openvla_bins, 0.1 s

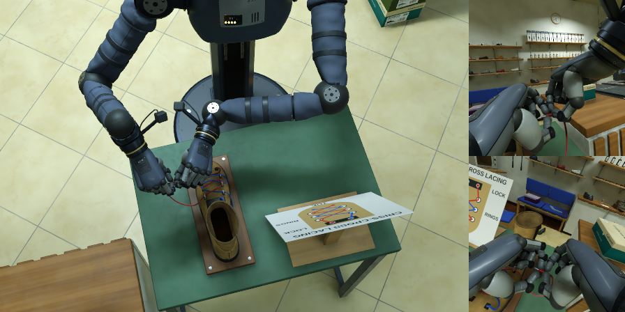R -164 76 1511, 40 39 83, 26 82 -51, 0, tips 18 37 106, 19 53 108, 7 45 65, -10 42 58, -22 41 53. L -154 77 1511, -55 78 30, -17 -46 87, 0, tips 18 -36 107, 19 -55 108, 6 -43 74, -10 -40 66, -21 -39 59. Base. Camera 1589, -1 -40 -92

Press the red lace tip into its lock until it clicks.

128 128 128 128 128 128 0 128 128 128 128 128 128 128 128 128 128 128 128 128 128 128 128 128 128 128 128 128 0 128 125 127 128 130 127 128 128 127 128 128 127 128 127 127 128 128 128
